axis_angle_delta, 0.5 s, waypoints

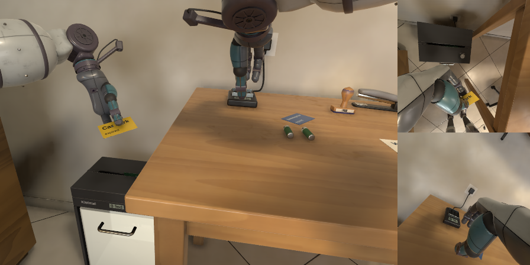R 802 -216 837, 35 -9 -93, 91 -23 36, 56, tips 21 19 154, 30 96 155, 6 96 154. L 754 99 715, -70 -63 -33, -35 -11 93, 0, tips 22 -48 153, 29 -65 154, 5 -66 154. Camera 199 -176 953, 91 10 -40, 14 -99 5

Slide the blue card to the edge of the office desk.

right position: 6.1 -11.9 0.4; rotation: 0.47 -0.88 -0.10 0.3; gripper: 5.6; thumb: 0.0 0.0 0.0; index: 0.0 0.0 0.0; middle: 0.0 0.0 0.0
left position: 8.1 5.2 -5.6; rotation: 0.36 -0.85 -0.39 22.9; thumb: 0.1 -0.9 -0.3; index: 0.0 0.5 -0.2; middle: 0.1 0.3 -0.1
